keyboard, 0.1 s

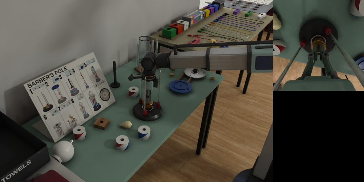R 64 814 1116, 0 100 0, 23 0 97, 6. Base. Camera 893, 0 56 83, 100 0 0

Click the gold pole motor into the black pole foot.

> a1 f1 s1 x6
